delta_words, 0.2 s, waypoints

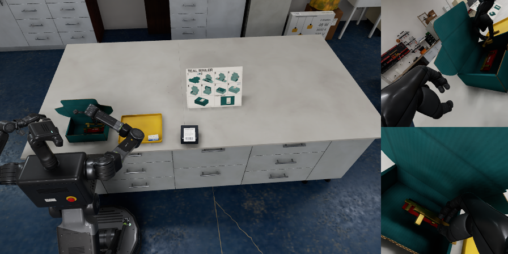R -639 1351 1188, -11 99 -10, -9 9 99, 7, tips 15 36 124, 24 57 125, 6 58 125, -10 42 56, -22 42 51. L -962 1313 1142, 25 91 34, -53 43 -73, 24, tips 15 -27 124, 24 -66 125, 6 -66 125, -10 -40 66, -21 -39 60. Base. Camera 1466, 0 76 65, 100 0 0

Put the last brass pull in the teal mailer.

R left 38 down 33 near 8 tipaway 0 close 7t502520492i498491497m499491496r500500500l501499501 L right 0 tipaway 0 open 1t500500500i501499501m500500500r500500500l500500500 B500500500
